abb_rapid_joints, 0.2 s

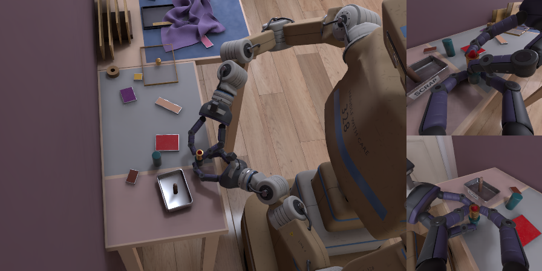R joints 30 41 -29 114 -50 -15 148, 457 -115 56, 49 75 -45, 84 -54 0, 15, tips 0 -16 146, 0 16 146. L joints 41 9 -80 96 16 -41 128, 456 -110 17, 69 -64 -34, -68 -73 0, 20, tips 0 18 145, 0 -19 146. Torso joints 390. Base. Camera 565 471 1103, -10 -52 -85, -99 15 3
T_ROB_R: MoveAbsJ [30.3,40.7,-29.3,113.7,-49.6,-14.9,147.7], vmax, fine, tool0;
T_ROB_R: g_MoveTo 14.6;
T_ROB_R: Set_thumb [0.0,-15.6,145.8];
T_ROB_R: Set_index [0.0,15.5,146.3];
T_ROB_L: MoveAbsJ [40.7,9.0,-79.9,95.6,15.8,-40.8,128.0], vmax, fine, tool0;
T_ROB_L: g_MoveTo 20.2;
T_ROB_L: Set_thumb [0.0,18.3,145.5];
T_ROB_L: Set_index [0.0,-18.6,146.0];
Set_torso [389.8];
Set_base [0.0,0.0,0.0];

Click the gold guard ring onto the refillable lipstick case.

T_ROB_R: MoveAbsJ [29.9,40.4,-29.5,113.1,-49.1,-14.9,146.7], vmax, fine, tool0;
T_ROB_R: g_MoveTo 0.1;
T_ROB_R: Set_thumb [0.0,-4.9,141.8];
T_ROB_R: Set_index [0.0,0.1,139.5];
T_ROB_L: MoveAbsJ [40.7,8.9,-79.9,95.5,15.8,-40.8,128.0], vmax, fine, tool0;
T_ROB_L: g_MoveTo 5.2;
T_ROB_L: Set_thumb [0.0,9.1,141.5];
T_ROB_L: Set_index [0.0,-3.0,140.2];
Set_base [0.1,0.0,0.0];
